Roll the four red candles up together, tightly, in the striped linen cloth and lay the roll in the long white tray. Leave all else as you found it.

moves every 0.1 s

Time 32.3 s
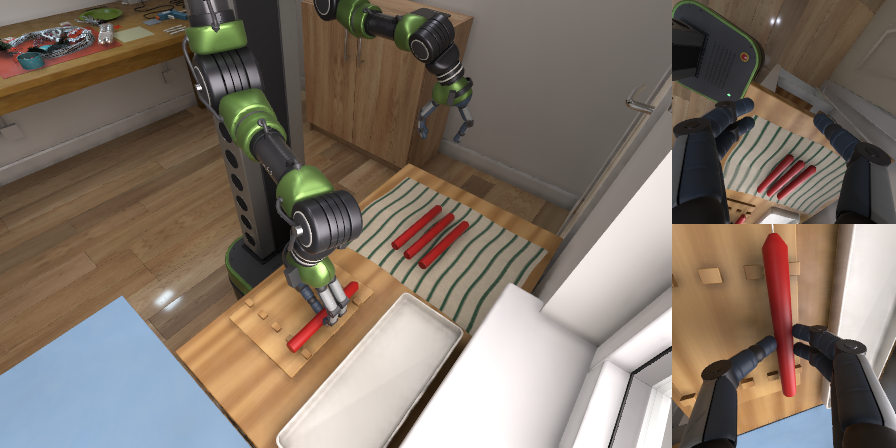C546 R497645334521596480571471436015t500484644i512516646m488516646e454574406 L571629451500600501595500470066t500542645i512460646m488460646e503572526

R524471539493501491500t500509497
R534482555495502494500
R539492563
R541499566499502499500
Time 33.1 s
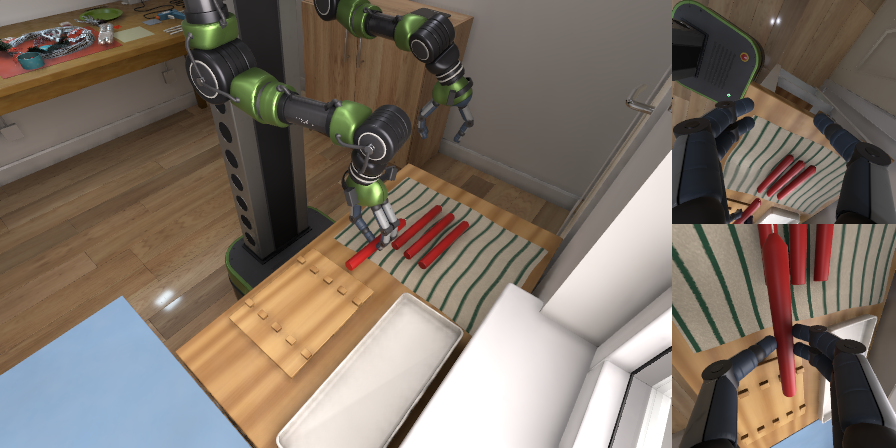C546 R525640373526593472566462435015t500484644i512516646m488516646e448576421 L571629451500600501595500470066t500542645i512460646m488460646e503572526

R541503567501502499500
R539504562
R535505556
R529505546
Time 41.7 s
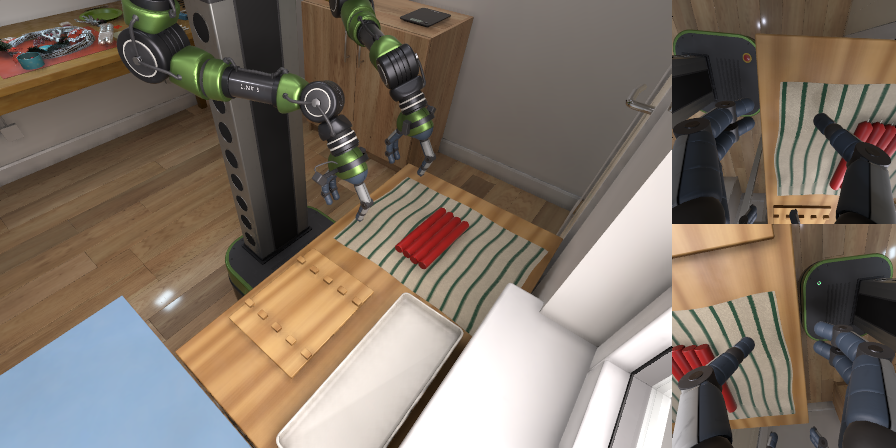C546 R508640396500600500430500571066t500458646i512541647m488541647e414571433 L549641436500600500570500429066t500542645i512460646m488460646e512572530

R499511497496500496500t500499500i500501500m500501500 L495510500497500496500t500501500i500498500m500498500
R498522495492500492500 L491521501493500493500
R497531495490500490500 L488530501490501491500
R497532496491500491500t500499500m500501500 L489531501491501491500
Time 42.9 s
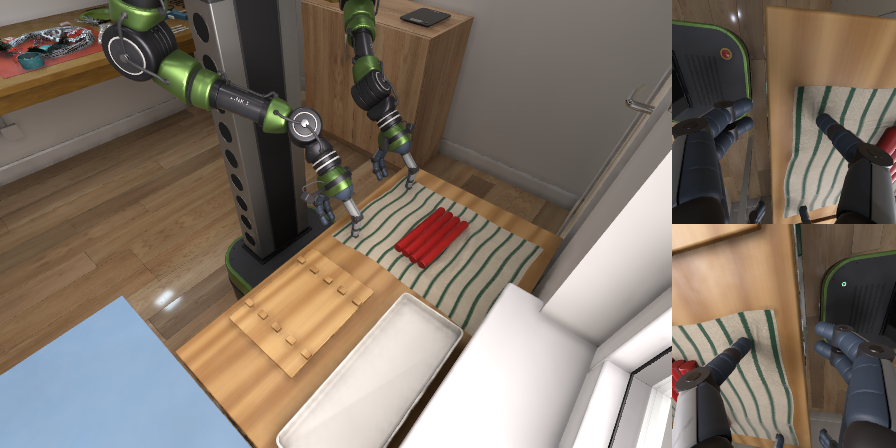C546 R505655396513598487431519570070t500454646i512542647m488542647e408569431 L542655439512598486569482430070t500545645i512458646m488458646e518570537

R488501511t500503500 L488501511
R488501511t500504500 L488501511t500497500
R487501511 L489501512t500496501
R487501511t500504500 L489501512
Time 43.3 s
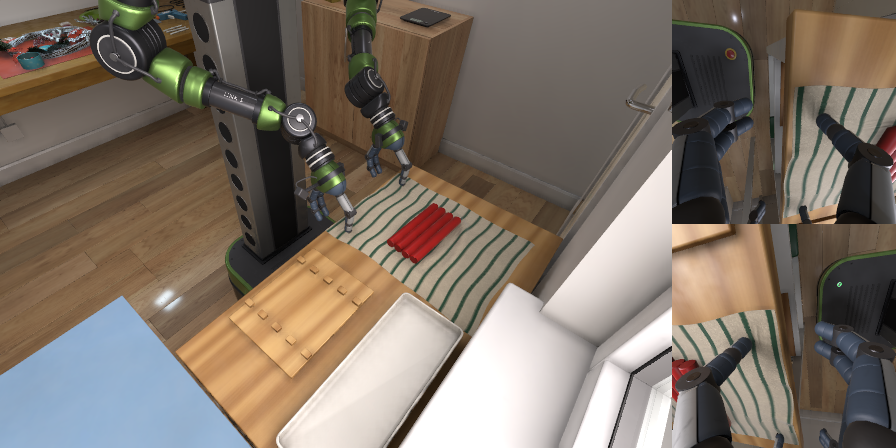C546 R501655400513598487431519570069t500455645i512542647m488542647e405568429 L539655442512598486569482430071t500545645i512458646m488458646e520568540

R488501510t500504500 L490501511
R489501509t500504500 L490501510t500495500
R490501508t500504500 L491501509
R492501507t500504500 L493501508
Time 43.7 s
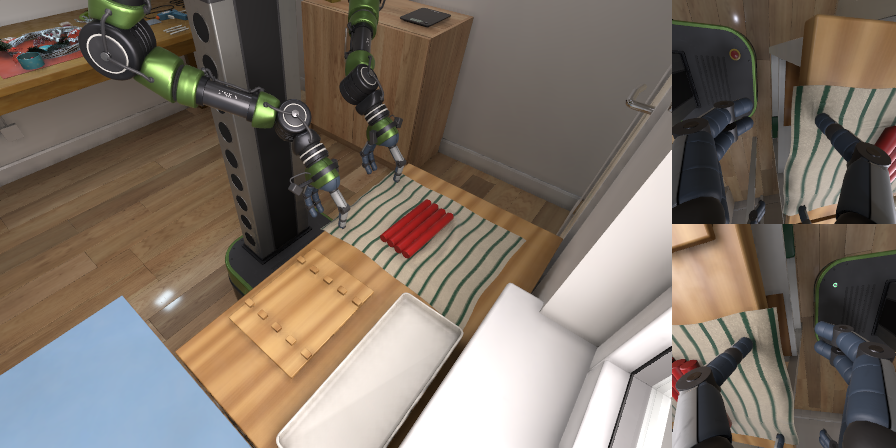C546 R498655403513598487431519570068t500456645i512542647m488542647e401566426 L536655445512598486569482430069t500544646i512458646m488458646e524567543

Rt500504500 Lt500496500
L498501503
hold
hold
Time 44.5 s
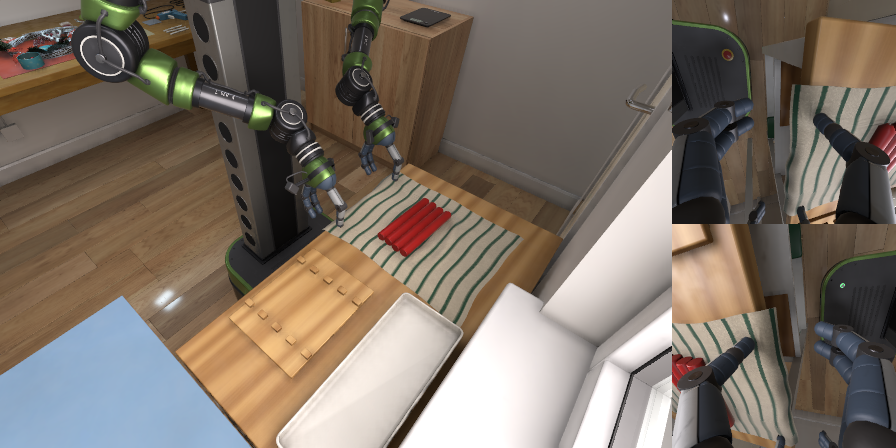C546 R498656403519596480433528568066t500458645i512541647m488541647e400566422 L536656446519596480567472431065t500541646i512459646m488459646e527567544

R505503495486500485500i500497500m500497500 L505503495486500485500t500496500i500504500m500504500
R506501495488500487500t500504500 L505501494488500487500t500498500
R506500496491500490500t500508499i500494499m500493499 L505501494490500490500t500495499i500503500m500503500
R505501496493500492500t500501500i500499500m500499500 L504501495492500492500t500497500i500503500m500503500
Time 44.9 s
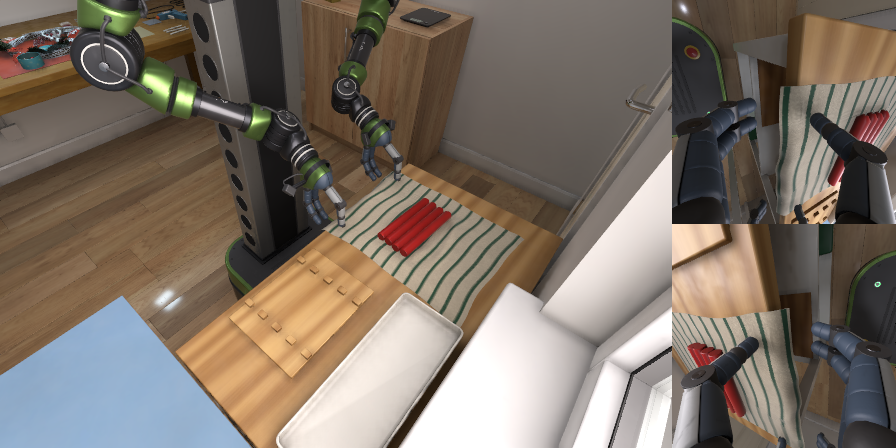C546 R500656401532588466438547563055t500464645i512537646m488537646e402566414 L538656443532589467562454437058t500537645i512462646m488462646e534567541

R504501497493500492500t500505500i500495500m500496500 L504501496493500493500t500497500
R504501496493500492500t500502501m500497501 L504501497493500492500t500492499i500507499m500507499
R505501497492500491500t500503500i500498500m500498500 L504501496492500492500t500495500i500505500m500505500
R505502496492500491500t500508498i500494499m500493499 L504502496491500491500t500496500i500505500m500505500
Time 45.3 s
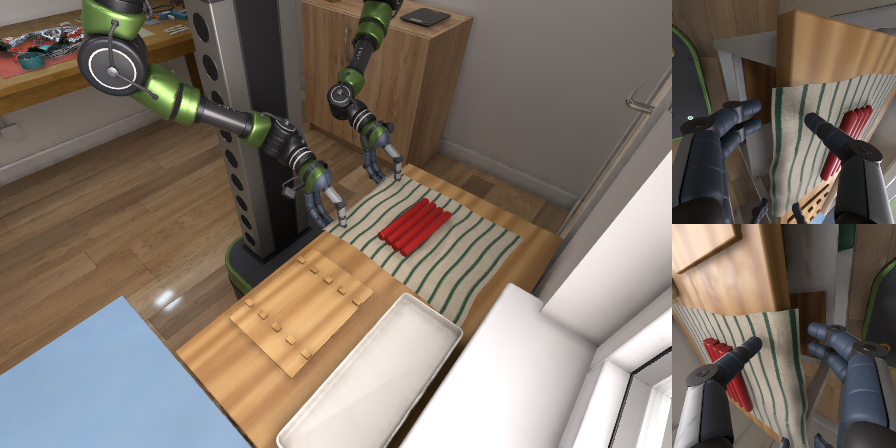C546 R502657399541581459443558558050t500467645i512534647m488534647e405567412 L539657442540582458557443442047t500531645i512468646m488468646e536568537

R504502496491500491500t500505500i500495500m500495500 L504502496491500491500t500496501i500504501m500504501
R503502496492500492500m500495500 L503502497492500491500i500504500m500504500
R503501498494500493500t500503501i500496500m500496500 L502500498494500493500t500495500i500505500m500505500
R501499499498500498500t500503500i500496500m500495500 L501498499498500497500i500505500m500505500
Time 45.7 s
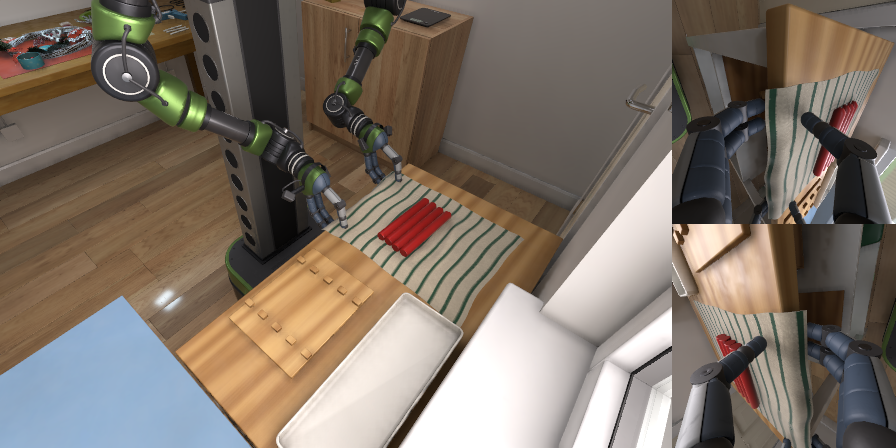C546 R503657398548573452449568552038t500473645i512529646m488528646e409569410 L540657440547574451551432447038t500527646i512472646m488472646e537570532

R500497500501500502500t500505500i500495500 L500497500502500502500t500495500i500505500m500505500
R499495500505500505500t500504500i500496500m500496500 L500496501505500505500t500496500i500505500m500505500
R499495501506500507500t500504500i500496500m500496500 L500495501506500507500t500495500i500505500m500505500
R499494501507500508500t500504500i500496500m500496500 L500494500507500508500t500496500i500505500m500505500
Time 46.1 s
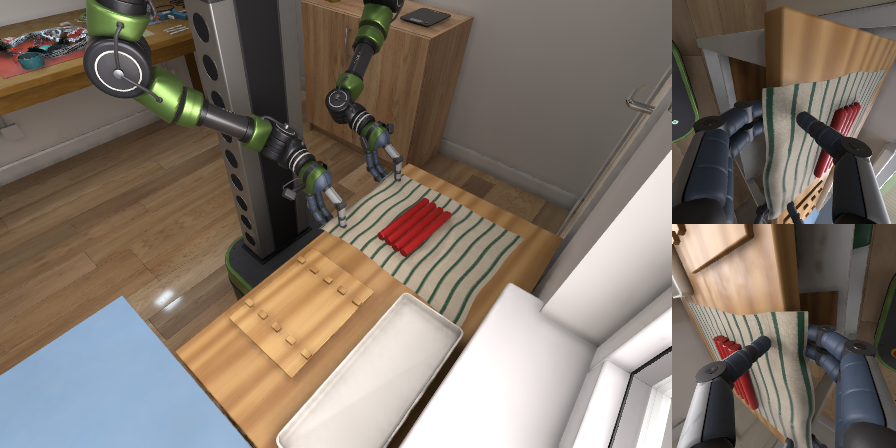C546 R503656398543579456445562556029t500477645i512524646m488523646e407568411 L541656441542579456555438444027t500522645i512478646m488478646e536569535

R500495501508500509500t500504500i500496500m500496500 L499495500508500509500t500495500i500505500m500505500
R499495500508500508500t500504500i500496500m500496500 L499495501508500508500t500496500i500505500m500505500
R499496501507500507500t500504500i500496500m500496500 L499496501507500507500t500497499i500502499m500502499
R498497502t500504500i500496500m500496500 L498497502t500492497i500506498m500506498
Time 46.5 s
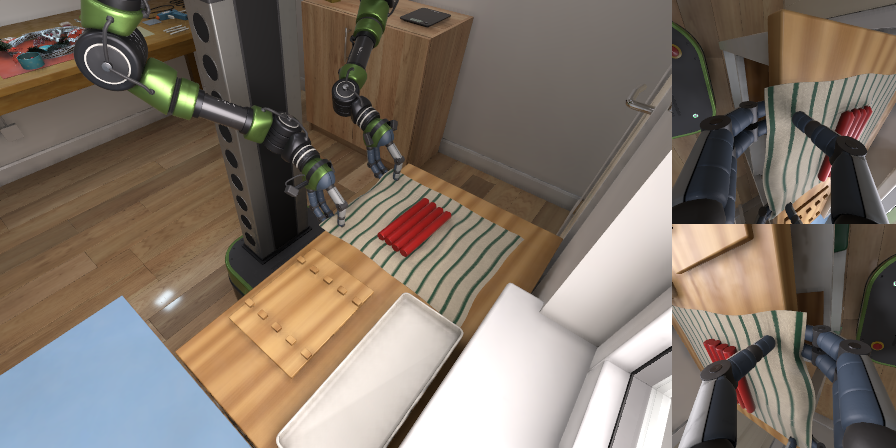C546 R502654398536586463440551561020t500482645i512519646m488519646e403567416 L540654441535586463560449438018t500517645i512483646m488483646e533568540

R498498503502500502500t500504500i500496500m500496500 L498498502502500503500t500495500i500504500m500504500
R497498503501500501500t500504500i500496500m500496500 L497498503t500497501
R497497502501500501500t500504500i500496500m500496500 L497497502501500501500t500499501i500502501m500502501
R497496502502500502500t500504500i500496500m500496500 L497496502501500501500t500497501i500504501m500504501
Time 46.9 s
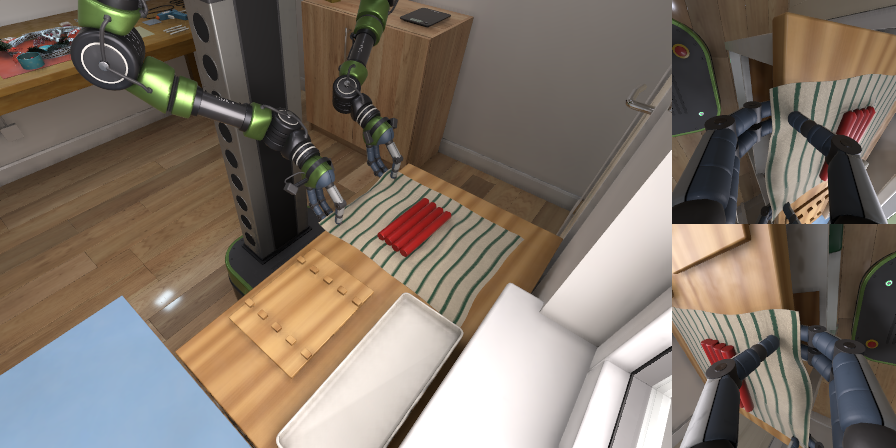C546 R501654399534587465439549562011t500487645i512515646m488514646e402566415 L539654442534587465561451438009t500513645i512487646m488487646e534567541

R498495502t500504500i500496500m500496500 L498495502502500502500t500496500i500504500m500504500
R499496502t500504500i500496500m500496500 L499496502t500496500i500505500m500505500
R500497501501500501500t500504500i500496500m500496500 L500496500t500495500i500505500m500505500
R502493498502500502500t500504500i500496500m500496500 L502492498501500501500t500495500i500505500m500505500
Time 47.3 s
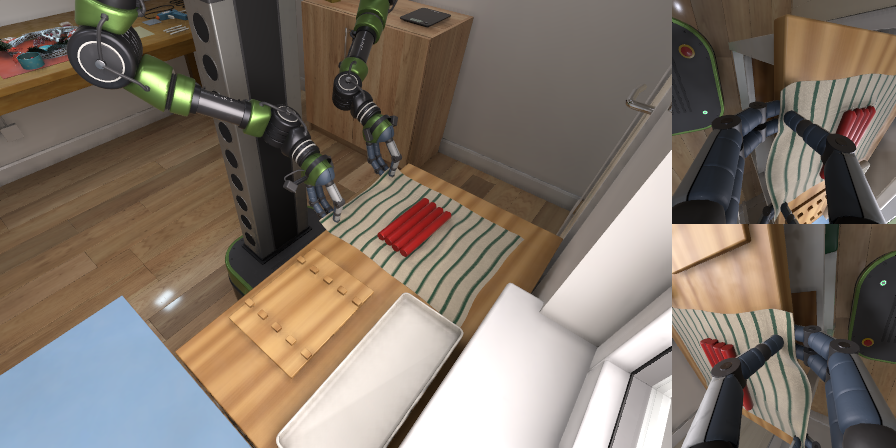C546 R501652400533588466438547563002t500492645i512510646m488510646e401566415 L539652442532588466562453437000t500508645i512492647m488492647e533567542

R504487495503500503500t500504500i500496500m500495500 L506486496503500503500t500495500i500505500m500505500
R506479492504500504500t500504500i500496500m500495500 L510477493505500505500t500495500i500505500m500505500
R508474489505500506500t500505500i500495500m500495500 L512470492506500506500t500495500i500506500m500506500
R509471488506500506500t500505500i500495500m500495500 L513466490506500506500t500497499i500504499m500503499
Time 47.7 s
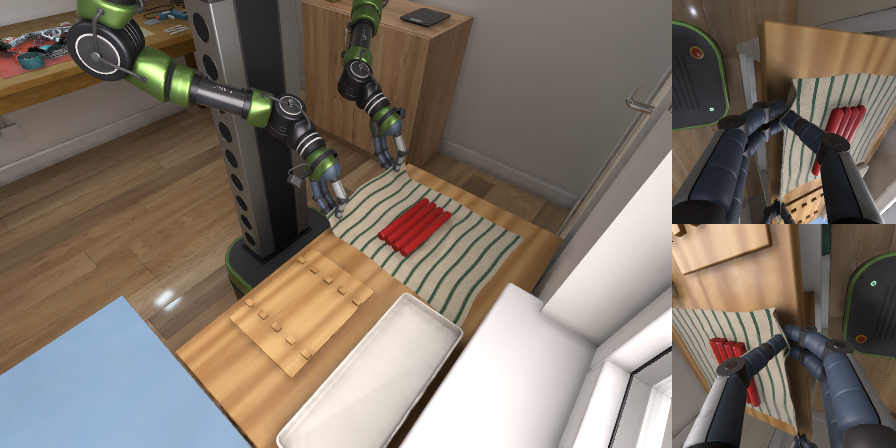C546 R503646397528592471436540565000t500494646i512507647m488507647e398565422 L542644440527592472564461434000t500506647i512493649m488494648e527566545

R509472488506500506500i500494500m500494500 L513468491505500505500t500489495i500510496m500509496
R507480492t500501499i500493499m500493499 L510478493t500482491i500515493m500514493
Rt500508496i500493497m500493497 L505489497502500501500t500480489i500517492m500516492
Rt500516492i500489494m500488494
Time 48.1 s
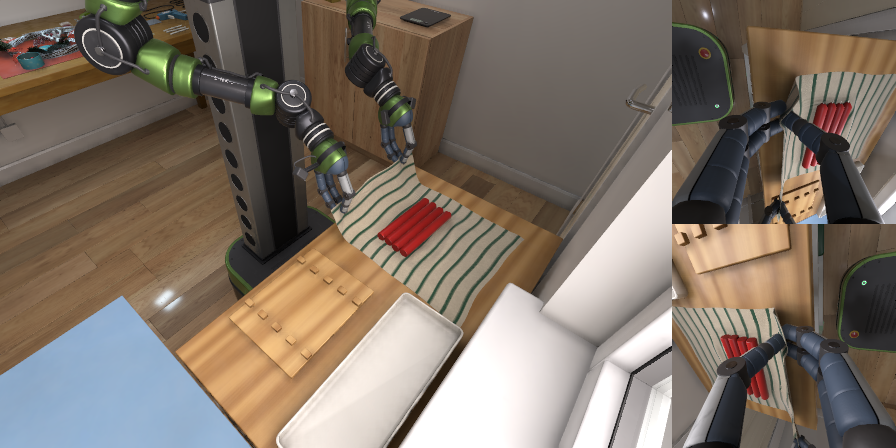C546 R505639395524594476434534567000t500493647i512505648m488505648e399565429 L545638438524594476566466433000t500505646i512494648m488495648e521566546

Rt500522489i500486492m500485492
hold
hold
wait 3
R503496495502500502500 L506495496502500502500
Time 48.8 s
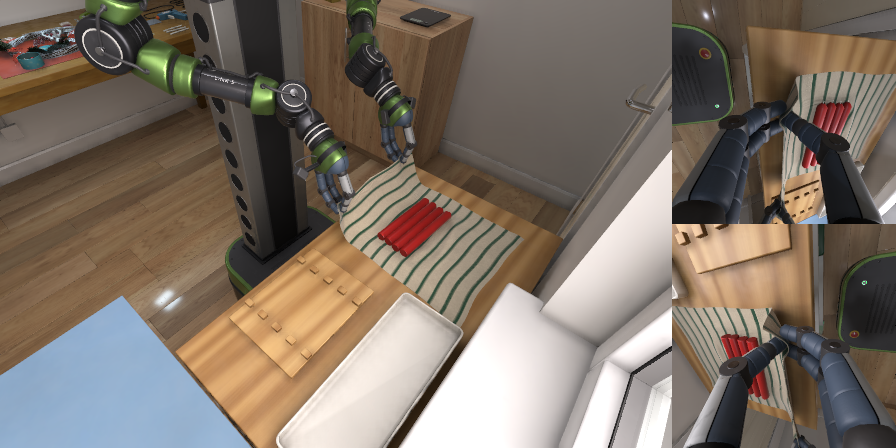C546 R505639395524594476434534567000t500496646i512504647m488504648e399565429 L545637438524594476566466433000t500505646i512494648m488495648e521566545

R507491490504500505500 L512489491504499504500
R513485484506500507500 L520482486507499507500
R517482480508500509500 L524479482509499509500
R520481477508500509500 L528478478509500509500
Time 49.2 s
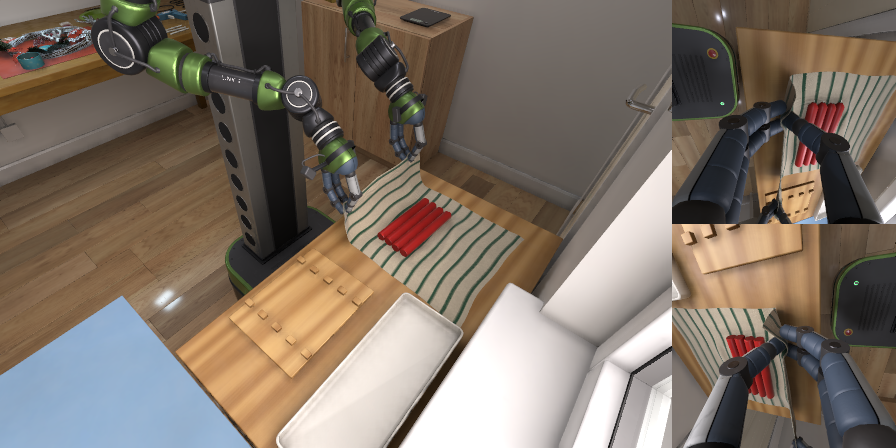C546 R509635390518597482432525569000t500496646i512504646m488504648e405568434 L549633433517597482568475431000t500505646i512494648m488495648e515569539

R522483475508499509500 L530480476508500509500
R524487474507499509500 L532485474508500508500
R525491473506500508500 L533491473507500507500
R525497473506500507500 L533498473507500506500
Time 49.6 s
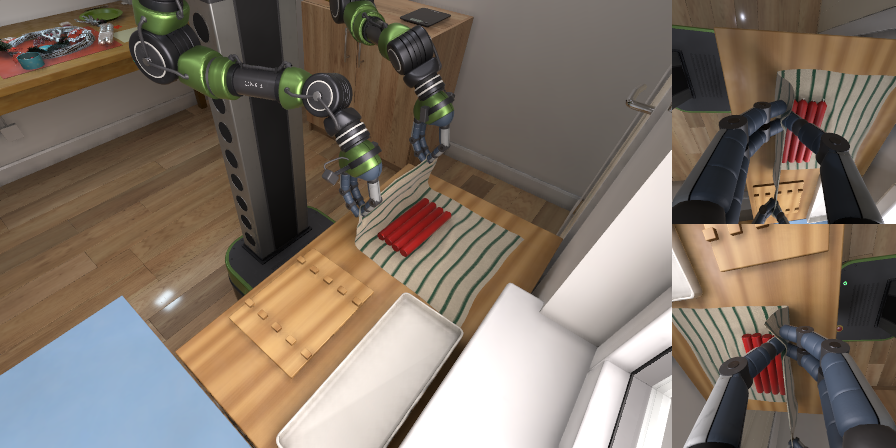C546 R517630382509599491430512570000t500496646i512504646m488504647e421573434 L559627424508599491570489430000t500505646i512494648m488495648e513574522

R525503473505500507500 L533505474506500505500
R525509474505500506500i500487494 L532511474506500505500
R524513475504500506500 L530516475505500504500
R521518477503501504500 L528522478
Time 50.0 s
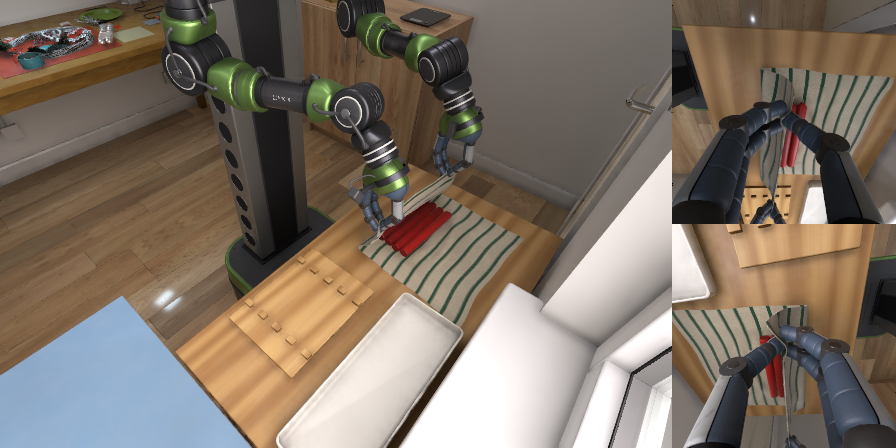C546 R526632373502600498429503571000t500496646i512504646m488504647e436576428 L569630414501600498570498429000t500505646i512494648m488495648e519576505

R519522479 L525526481502499501500
R515525482 L522529483
R513526484500500501500 L520530485
R510523487 L517527488
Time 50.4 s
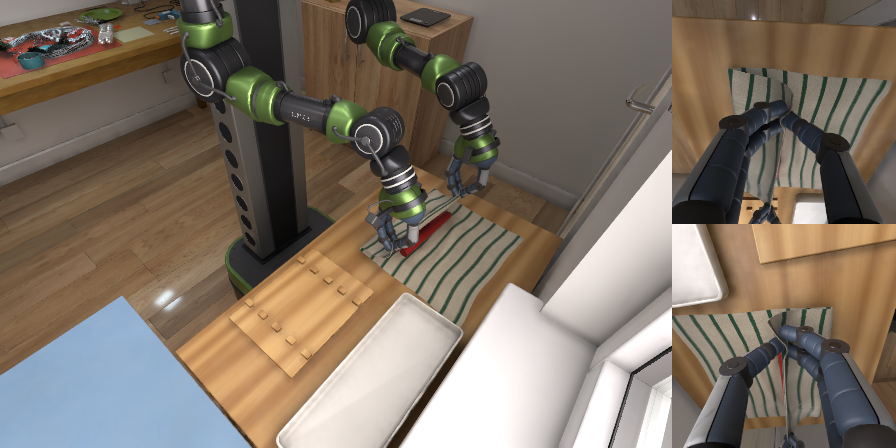C546 R532640367500600500430500571000t500496646i512504646m488504647e445576423 L576640406500600500571500429000t500505646i512494648m488495648e524576495

R508518490t500518490 L514522491t500482490i500516492
R503512494t500511493i500493496m500492495 L509514496t500489493i500510494m500509495
Rt500497498i500504499m500503498 Lt500502498i500499497m500498498
Rt500488499i500511500m500511499 Lt500511499i500491498m500490499
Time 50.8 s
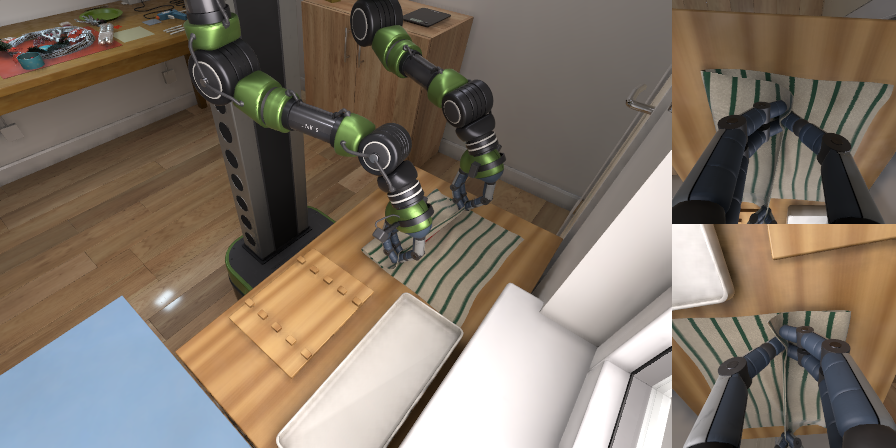C546 R535645364500600501429500571000t500495645i512504646m488505647e449576421 L580645403500600500571500429000t500505645i512494647m488494647e527575491

R497500499t500487500i500513501m500511500 Lt500513500i500489499m500489499
Rt500488500i500511501m500510500 Lt500512501m500491500
Rt500495500i500505500m500505500 L499500500t500505501i500495501m500496501
Rt500499500i500501500m500501500
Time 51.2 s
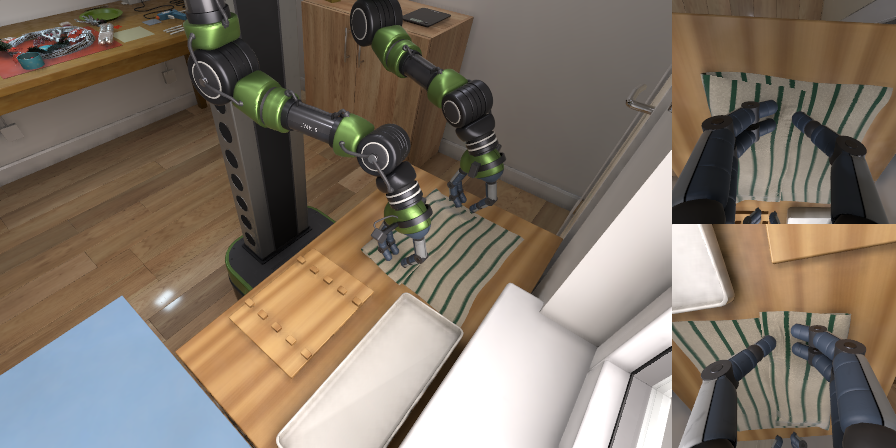C546 R534645364500600500430500571017t500482645i512517646m488516646e449576421 L580645404500600500571500429017t500518646i512484646m488484646e527575491

R501500500t500498500i500503500m500503500 L500499499t500502500i500497500m500497500
R506500495 L505500495
R513501488 L511501490i500498500
R519502482i500501500 L516501485
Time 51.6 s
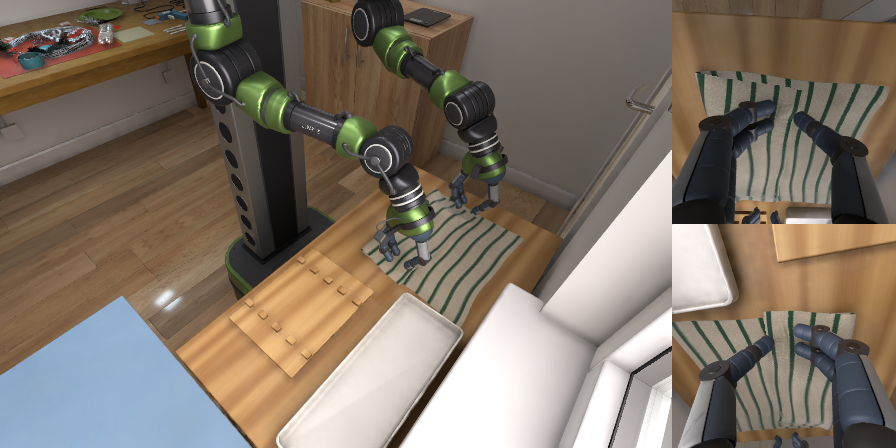C546 R536646362500600500430500571021t500480645i512519646m488519646e451576419 L582646402500600500571500429021t500520646i512482646m488481646e528575489

R522503479 L520502482
R524502479 L521502481
R524501479t500495500i500505500m500505500 L521502481t500504500i500495500m500496500
R525498480t500488500i500512500m500512500 L521500481t500512500i500488500m500488500
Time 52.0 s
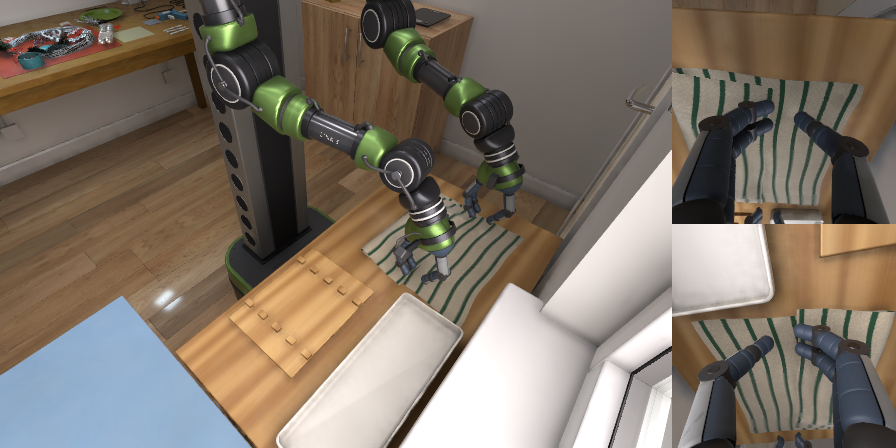C546 R544647354500600500430500571023t500479645i512520646m488520646e460574413 L588647395500600500571500429023t500521646i512481646m488480646e533572481

R526495482 L521497482
R527491484 L521492482
R527488486 L520488484
R524488489 L517487486
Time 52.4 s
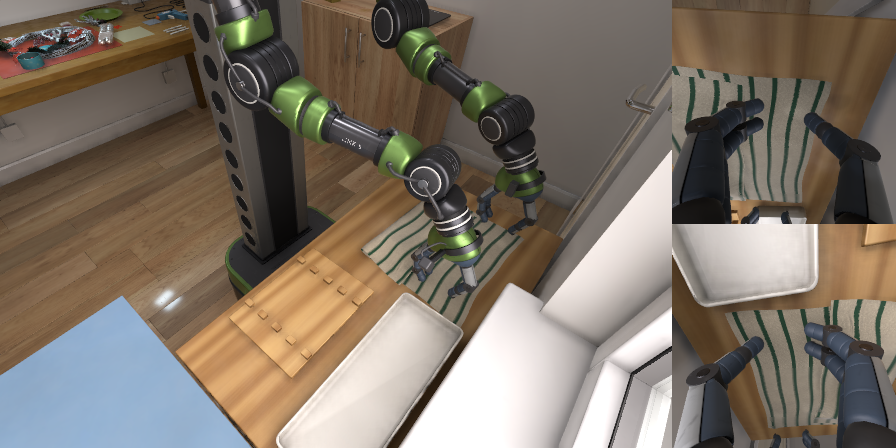C546 R553645348500600500430500571045t500468645i512531646m488531646e470571407 L596645388500600500571500429045t500532646i512470647m488470646e539569473

R520489491 L514488489
R513493495 L508492494
L504495498
R501498500
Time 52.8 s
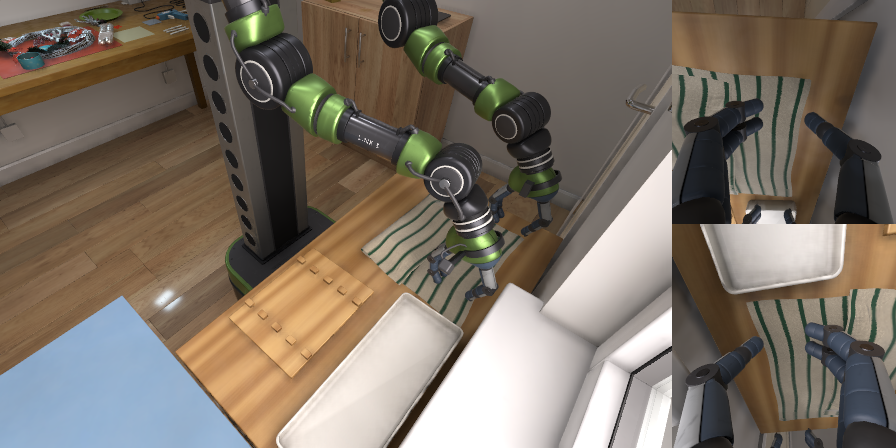C546 R558642345500600500430500571046t500468645i512531646m488531646e475568404 L599642385500600500571500429046t500532646i512469646m488469646e541567469

hold
L499499500
R499499500
hold
R499500500 L499501501
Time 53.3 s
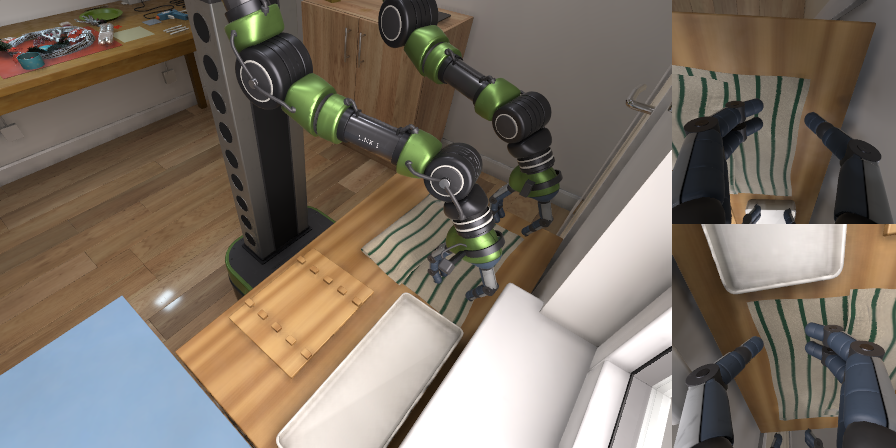C546 R558642345500600500430500571046t500468645i512531646m488531646e475568404 L599642385500600500571500429046t500532646i512469646m488469646e541567469

R499507499 L497508503501501501500
R500516498500500501500 L495516504
R500523497 L495522505501501501500
R500524497501500501500 L495524504
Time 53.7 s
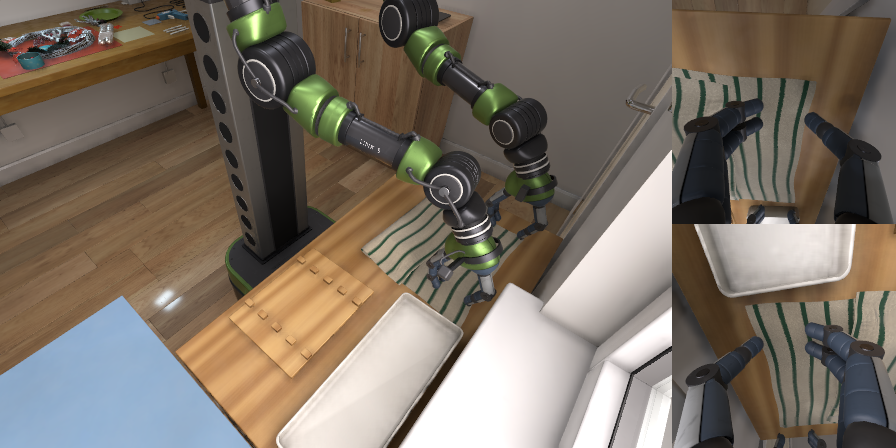C546 R558647344499600500430499571046t500468645i512531646m488531646e477567402 L598647386499600501570501429046t500532646i512469646m488469646e542567468

R499521498 L497521503
R499516499 L497516502
R499509500 L498509501
Rt500502500i500497500m500497500 Lt500498500i500502500m500502500
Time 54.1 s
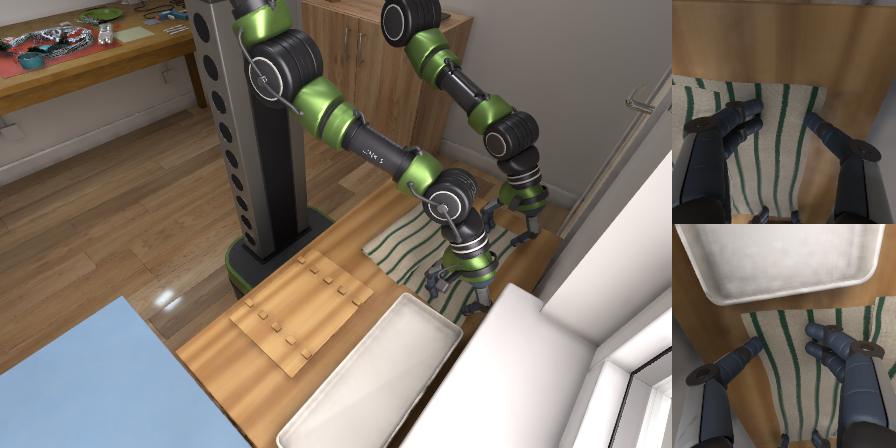C546 R559653343499600501430498571045t500469645i512531646m488531646e479565400 L598653386499600501570501429045t500531645i512469646m488469646e543566467

R497502502t500502500m500498500 L498502502t500497500
R497502503t500506499i500495499m500495499 L497502503i500503500m500503500
R496502504t500509499i500493499m500493499 L497502504501500501500t500498500i500501500m500501500
R496502504t500508499 L496502504t500495499i500504499m500504499
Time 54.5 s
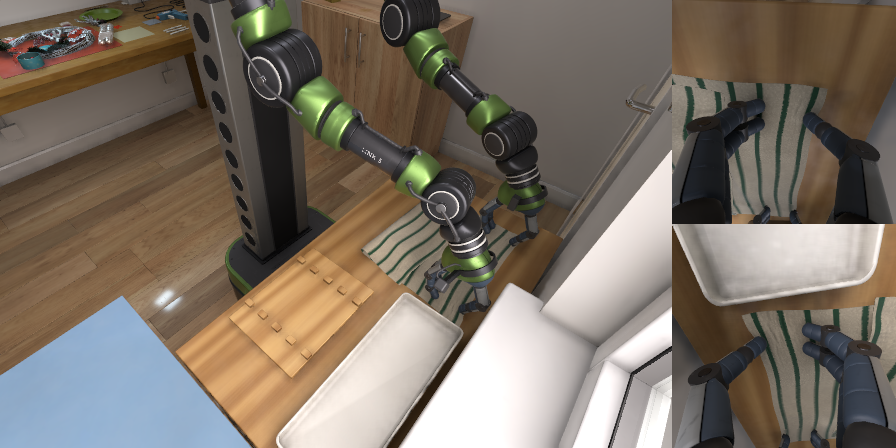C546 R558653343499600501430499571036t500473644i512527646m488527646e479566400 L597653387500600501570501429042t500530645i512472646m488471646e542566468

R495501504t500507499i500494499m500494499 L496503505t500491498i500506499m500506499
R495501504t500506499i500495499m500495499 L495503505t500491498i500507499m500506499
R496501504i500495499m500495499 L496502505t500493499i500506499m500505499
R496501504t500504500i500496500m500496500 L496502505t500495499i500505499m500505499
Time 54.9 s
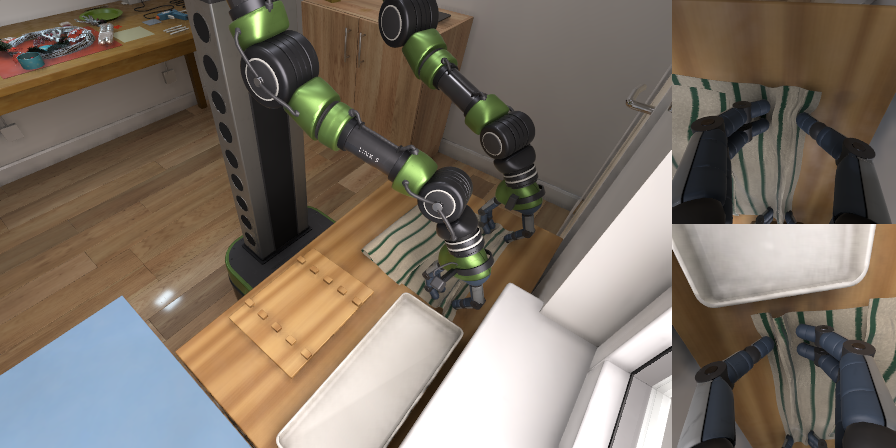C546 R557653344499600501430499571022t500481643i512521645m488521645e477567401 L596653388499600501570502429027t500521643i512478645m488477645e542567469

R496501504t500503500i500496500m500496500 L496501504t500496500i500504500m500504500
R496501504t500503500 L496501504t500496500i500504500m500504500
R496501504t500503500i500497500m500497500 L496501504m500503500
R496501504t500503500i500497500m500497500 L496501504t500497500i500503500m500504500
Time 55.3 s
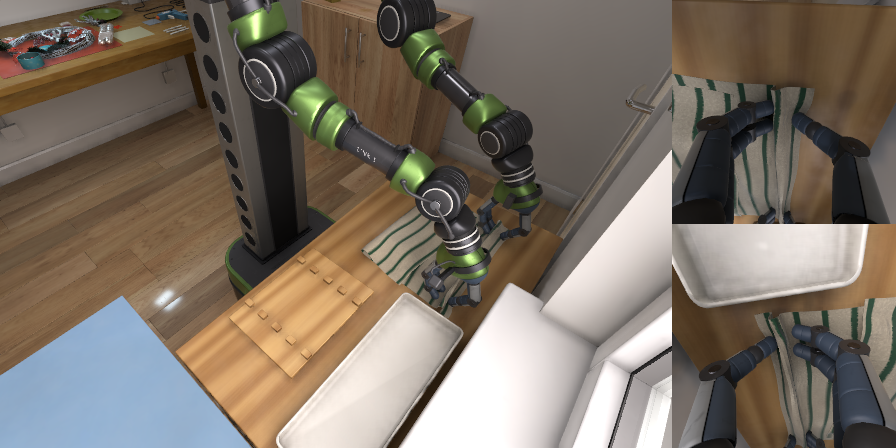C546 R556653345499600501430499571015t500485643i512516645m488516645e476567402 L596653389499600501570502429018t500517643i512482645m488482645e541568470

R496500504i500497500m500497500 L496501504t500497500i500503500
R496500504t500502500 L496501505t500497500i500503500m500503500
R496500504t500502500i500498500m500498500 L496501505t500497500i500503500m500503500
R496500504t500502500i500498500m500498500 L495501505t500497500
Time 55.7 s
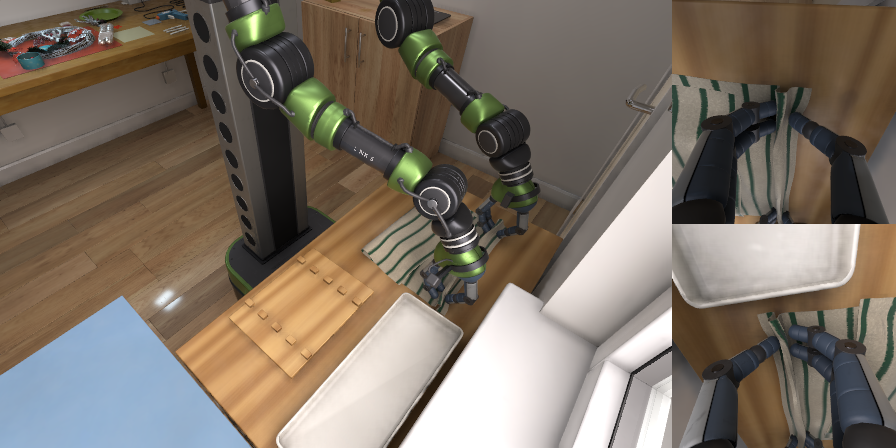C546 R555653346499600501430498571009t500487643i512513644m488513644e475568403 L595653390499600501570502429010t500513643i512486645m488486645e540568471

R496500504t500502500i500498500m500498500 Li500502500m500502500
R496500504t500502500i500498500m500498500 L496500504t500498500i500502500m500502500
Rt500502500i500498500 L497500503t500498500i500502500m500502500
Rt500502500m500498500 Lt500498500i500502500m500502500
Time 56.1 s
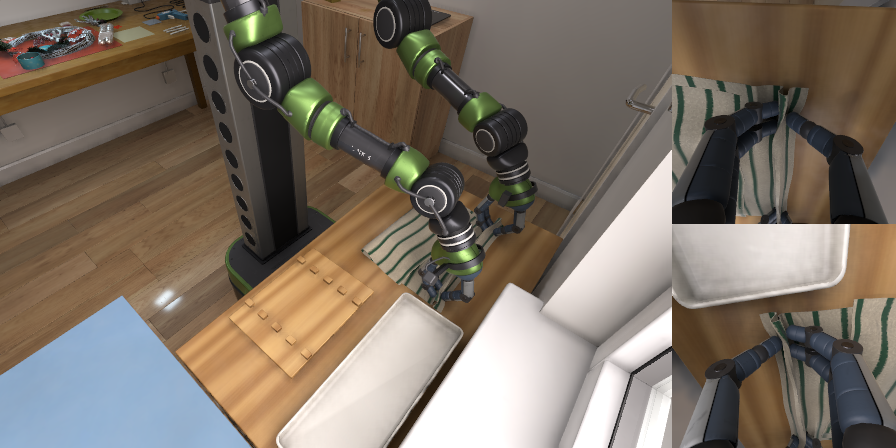C546 R554653347499600501430498571004t500490642i512511644m488511644e474569404 L594653391499600501570502429005t500510642i512489644m488489644e539569472

R499499501i500499500 L499499501t500498500i500502500m500502500
R499498500t500502500i500499500 L499498501
R499497500i500498500m500499500 L499497501t500498500i500502500m500502500
R499495500m500498500 L499495501i500502500
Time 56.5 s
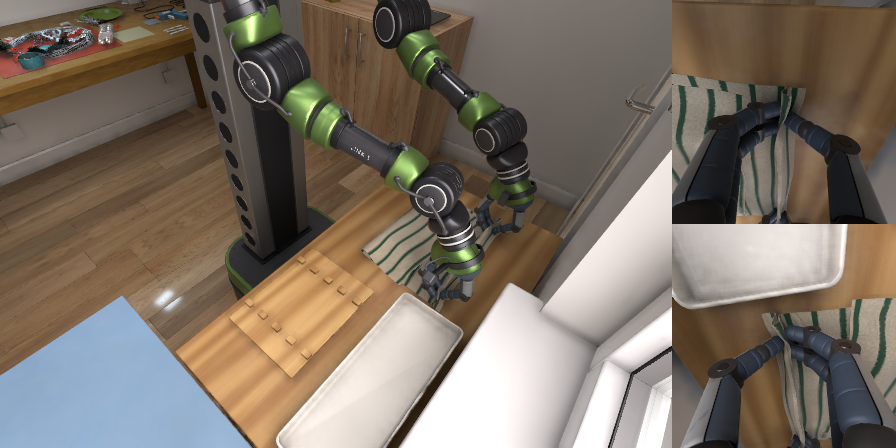C546 R554653347499600501430498571000t500492642i512509644m488509644e474569404 L594653391499600502570502429000t500508642i512491644m488491644e539569473

R498491502t500501500i500498500 L498491502t500498500m500502500
R497488503t500501500m500498500 L496488503i500502500
R496485505t500502500 L495485504t500498500m500502500
R495485505i500498500m500498500 L495484504i500502500
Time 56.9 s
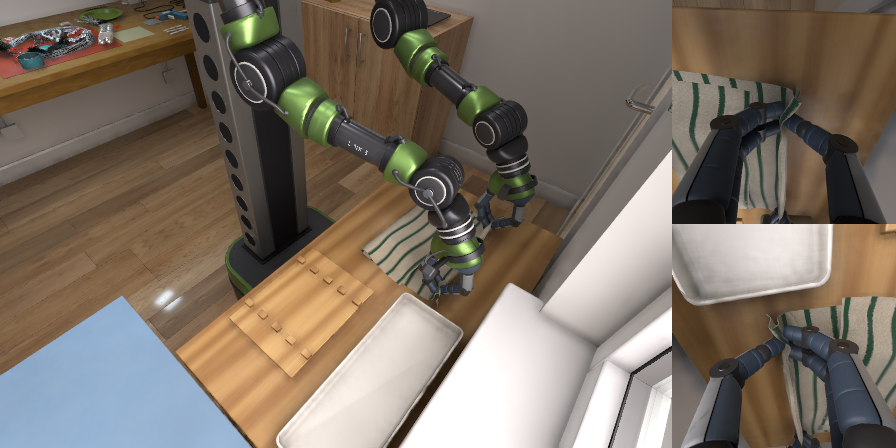C546 R553649348499600501430498571000t500493642i512508644m488508644e472570405 L593649392499600502570502429000t500507643i512493644m488492644e537570475

R496488504 L497488504t500498500i500502500m500502500
Rt500502500m500498500 L498494503m500502500
Ri500498500 Lt500497499i500503499
Rm500497499 Lm500503499
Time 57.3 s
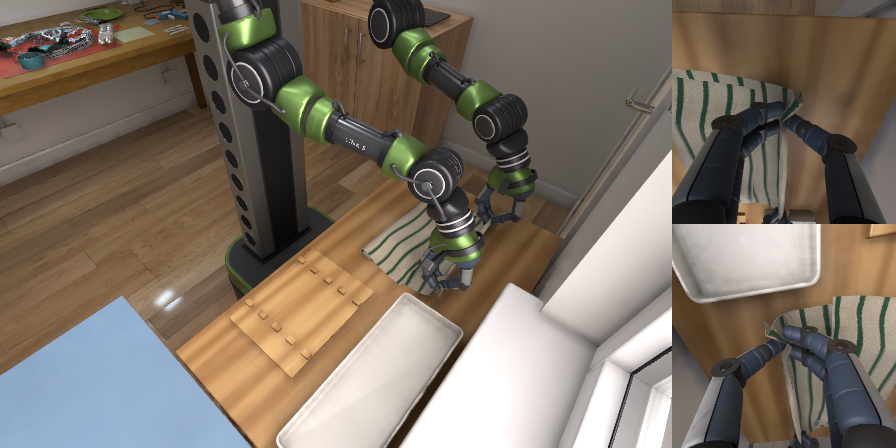C546 R553647349499600501430498571000t500494643i512507645m488507645e470570407 L592647392499600502570502429000t500506643i512493645m488493645e536571476

Rt500503499
Ri500497499 Li500503499
Rm500497499
hold
L500499500
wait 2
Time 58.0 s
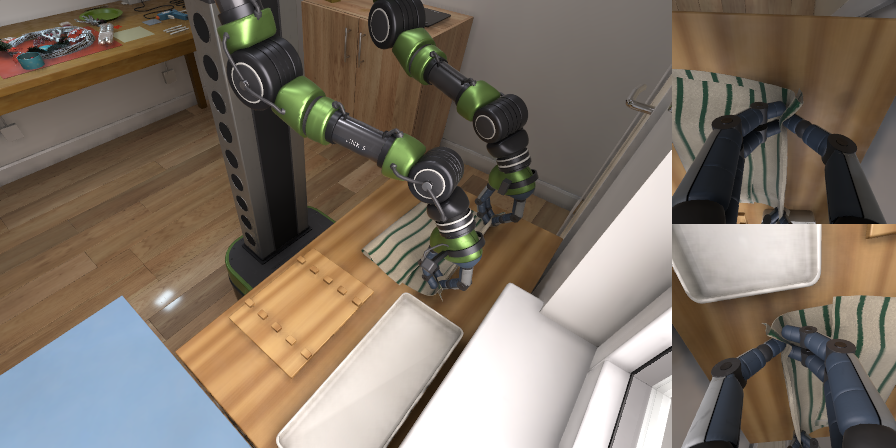C546 R553647349499600501430498571000t500494643i512506645m488507645e470570407 L592647392499600502570502429000t500506643i512493645m488493645e537571476

L500499501
hold
hold
R494496504 L495497505
R488492509499501499500 L491495510499500499500
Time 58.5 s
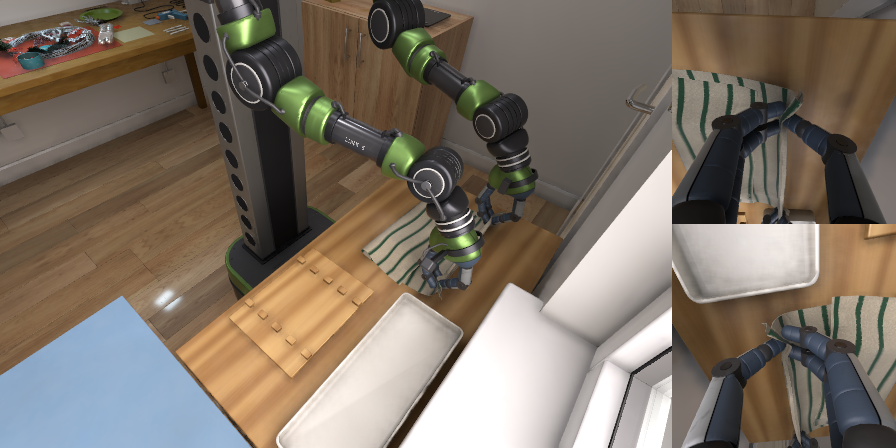C546 R552646350499600501430498571000t500494643i512506645m488507645e470571407 L592646393499600502570502429000t500506643i512493645m488493645e536571476

R480488516 L485493517
R474484520 L481491522499500499500
R471482524499500499500 L478488524499500499500
R470483525 L477488525
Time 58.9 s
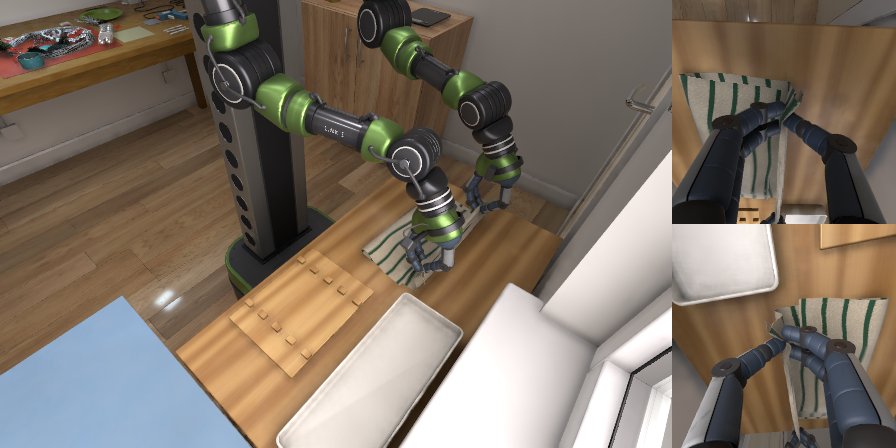C546 R544641357500600500430500572000t500494643i512506645m488507645e460574414 L586643400500600500570500429000t500506643i512493645m488493645e531574485

R469486527m500496499 L476489525
R469489527501500501500 L475491526501500501500
R469495528502500502500 L474495526502500502500
R469501528503500503500 L474500525503500503500
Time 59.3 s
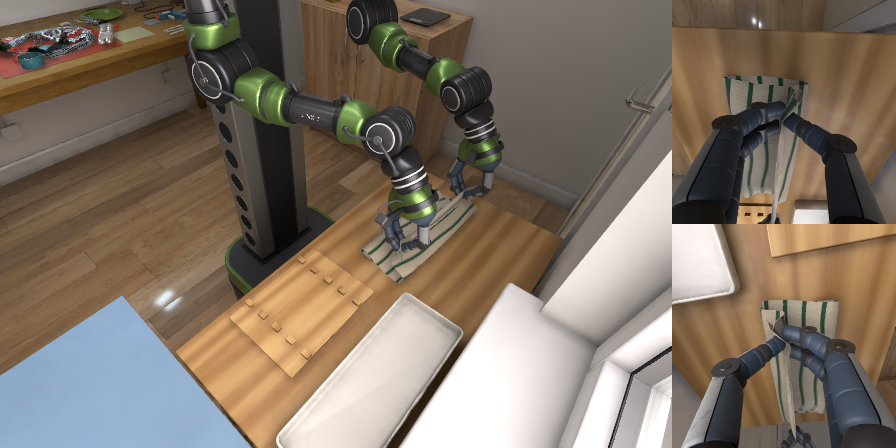C546 R534638367500600501430499572000t500494643i512506645m488507645e448576421 L577641409499600501570501429000t500507643i512493645m488493645e525576495

R471509526504500505500 L477506523504500504500
R473515523505500505500t500504498 L480510520505500505500
R479519519505500505500 L484514516505500505500
R483520515504500505500 L487515513505500505500
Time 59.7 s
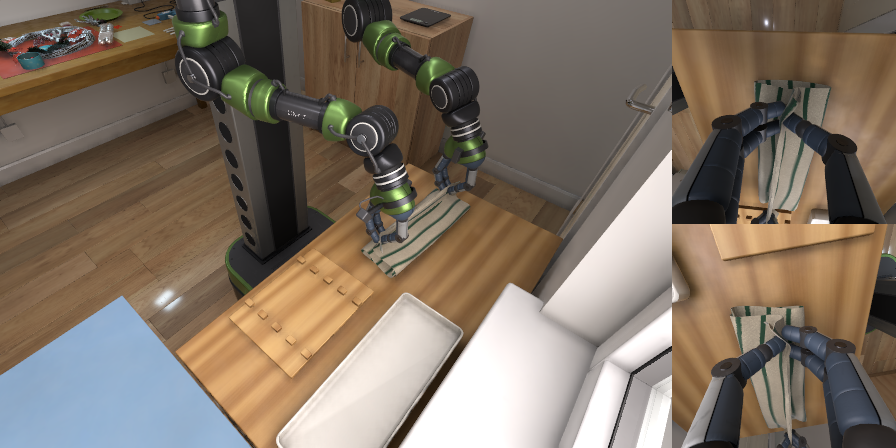C546 R526643375495600506430492571000t500494643i512506645m488507645e442576425 L571644415494600506570509429000t500507643i512493645m488493645e522576500

R488518510504500505500 L490514510504500504500
R491515508503500504500t500504499 L493510508503500503500
R494509504t500501500i500501500m500499499 L496506505t500500499i500501500m500501500
Rt500494501i500506501m500505500 L498503503501500501500t500506501i500495501m500495501
